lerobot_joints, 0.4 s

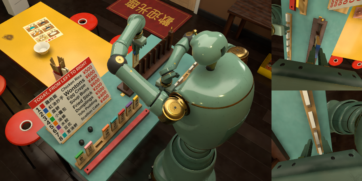R joints 85 6 -99 118 -141 107 -21, 292 28 866, 0 0 -100, -99 -17 0, 31. L joints 119 16 -97 81 145 -112 20, 520 57 1086, 1 1 -100, 99 17 1, 11. Torso joints 296. Base. Camera -263 747 2119, 45 -39 -80, -66 -75 1
{"right_j1.pos": 84.7, "right_j2.pos": 6.3, "right_j3.pos": -98.5, "right_j4.pos": 117.8, "right_j5.pos": -140.9, "right_j6.pos": 106.7, "right_j7.pos": -20.8, "right_grip.pos": 28, "left_j1.pos": 118.9, "left_j2.pos": 16.3, "left_j3.pos": -97.1, "left_j4.pos": 81.0, "left_j5.pos": 145.2, "left_j6.pos": -112.1, "left_j7.pos": 20.1, "left_grip.pos": 10, "t1.pos": 295.7, "forward.pos": 0.0, "left.pos": 0.0, "turn_left.pos": 0.0}

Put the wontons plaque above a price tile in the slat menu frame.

{"right_j1.pos": 83.1, "right_j2.pos": 6.2, "right_j3.pos": -100.2, "right_j4.pos": 116.7, "right_j5.pos": -142.5, "right_j6.pos": 105.2, "right_j7.pos": -20.1, "right_grip.pos": 28, "left_j1.pos": 110.1, "left_j2.pos": 17.5, "left_j3.pos": -98.1, "left_j4.pos": 85.1, "left_j5.pos": 133.5, "left_j6.pos": -104.5, "left_j7.pos": 19.0, "left_grip.pos": 0, "t1.pos": 295.7, "forward.pos": 0.0, "left.pos": 0.1, "turn_left.pos": 0.0}
